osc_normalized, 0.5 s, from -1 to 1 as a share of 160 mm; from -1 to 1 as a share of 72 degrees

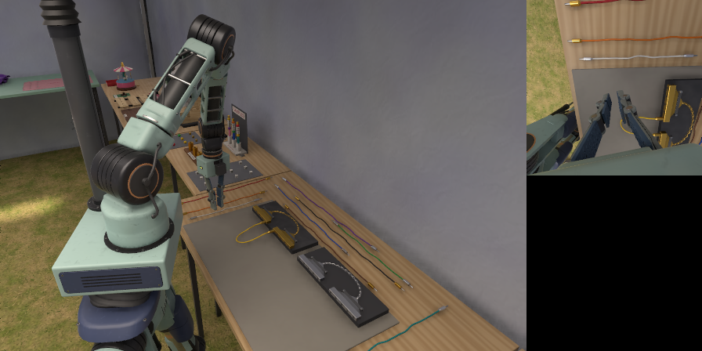R 174 421 97, 0 -1 -100, 80 59 -1, 16. Base. Camera 254 -689 791, 7 88 -47, 100 -8 -1

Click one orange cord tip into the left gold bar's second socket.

[-0.534, 0.285, -0.096, 0.002, 0.003, 0.689, 0.76, 0.000, 0.000, 0.000]
